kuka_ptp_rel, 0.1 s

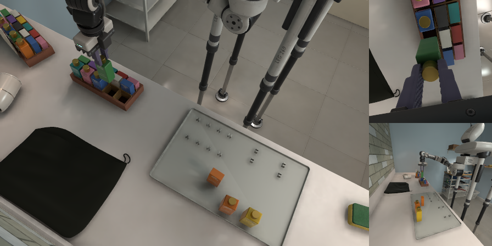R joints 80 105 -75 103 -72 100 -75, 663 -208 217, 0 0 -100, -98 -20 0, 21. Torso joints 632. Base. Camera 940 339 901, -37 -28 -89, -67 74 5

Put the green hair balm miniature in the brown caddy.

PTP_REL {A1 0.08, A2 -0.47, A3 -0.49, A4 0.45, A5 -0.52, A6 -0.45, A7 0.13}
GRIP(0.0)
